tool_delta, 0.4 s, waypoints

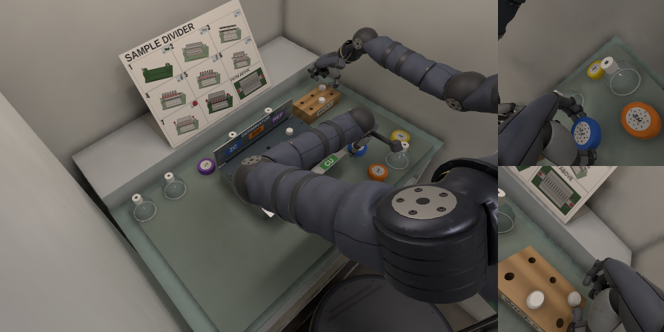R 212 758 922, 0 100 0, -78 0 62, 23, tips 17 20 106, 17 74 107, 7 43 74, -10 40 66, -21 39 59. L 279 769 642, -11 99 9, -63 0 -78, 49, tips 15 -13 124, 24 -77 125, 7 -78 125, -10 -40 58, -21 -39 53. Base. Camera 836, -5 80 60, 100 6 0

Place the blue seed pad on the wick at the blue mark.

R500500500500500500501t500500500i500500500m500501499r500500500l500500500 L455541435500500506485t501488499i500506499m500506499r500499499l500500499 B500500500
